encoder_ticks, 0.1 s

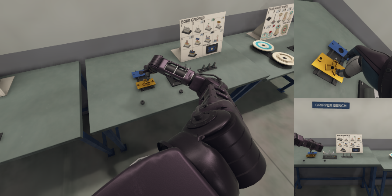R joints 27 57 -31 96 37 -65 46, 526 -354 91, 1 5 -100, 94 -33 -1, 16, tips 13 19 105, 13 59 105, 6 36 62, -8 34 56, -18 33 50. Torso joints 759. Base. Camera 109 -45 618, 45 -33 -83, -60 -80 0
2354,2692,1701,3136,2472,1314,2576,16,13,19,105,13,59,105,6,36,62,-8,34,56,-18,33,50,759,0,0,2048

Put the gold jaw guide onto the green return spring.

2360,2664,1684,3074,2465,1365,2528,16,13,19,105,13,58,105,6,36,62,-8,34,55,-17,33,50,759,0,0,2048
